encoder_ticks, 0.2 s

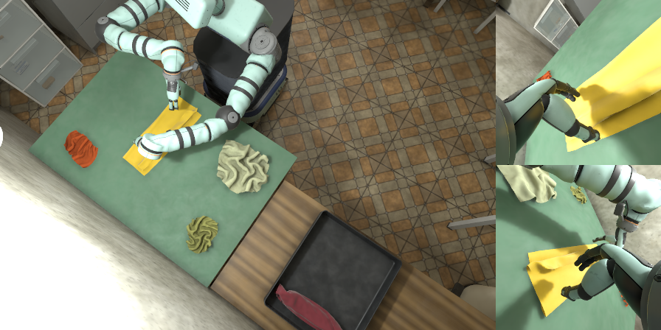R joints 123 38 -64 112 110 -117 112, 510 54 94, -2 -11 -99, 91 41 -6, 45, tips 13 10 104, 18 68 105, 4 68 105. L joints 107 35 -39 50 123 -109 -13, 717 71 50, -1 8 -100, -11 99 8, 70, tips 12 2 104, 18 -81 105, 3 -81 105. Torso joints 39. Base. Camera 798 600 1245, -20 -15 -97, -57 82 -1
3447,2478,1323,3324,3300,714,3326,45,13,10,104,18,68,105,4,68,105,3261,2441,1606,2612,3444,809,1896,70,12,2,104,18,-81,105,3,-81,105,39,0,0,2048

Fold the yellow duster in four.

3434,2494,1339,3338,3303,718,3313,45,13,10,104,18,68,105,3,67,105,3250,2450,1607,2645,3449,810,1909,62,13,-5,104,18,-75,105,3,-75,105,38,0,0,2048
